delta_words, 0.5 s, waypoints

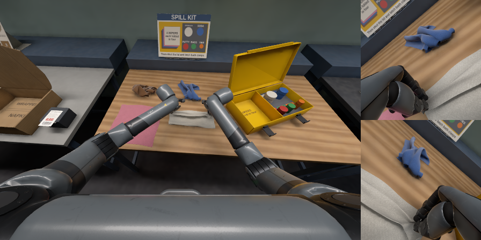R 193 616 491, -1 98 -17, 6 18 98, 0, tips 16 36 124, 24 50 125, 6 49 123, -14 42 56. L -54 616 509, -1 98 -18, -5 -18 -98, 0, tips 17 -38 124, 24 -52 125, 6 -51 125, -14 -43 56. Base. Head 0 55. Camera 660, 0 82 57, 100 0 0

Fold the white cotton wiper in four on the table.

R right 1 up 7 near 2 tipnear 3t502516494i499492497m500494497r500500500 L left 2 up 13 near 9 tipnear 3t502481493i499510496m500507496r500500500 B500500500
